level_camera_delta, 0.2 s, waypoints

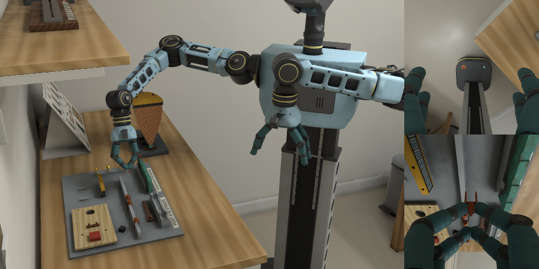R -256 704 1310, 10 94 -34, 95 1 32, 5, tips 19 -11 129, 19 10 130, -19 4 130, -19 -6 130. L 198 512 1017, 0 100 0, -90 0 43, 112, tips 19 66 131, 19 -66 131, -19 -66 131, -19 66 131. Base. Camera 822, 0 41 91, 100 1 0

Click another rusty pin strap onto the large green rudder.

R522493564500500499495t500518491i500472483m500471479r500528481 L500500501500500500500
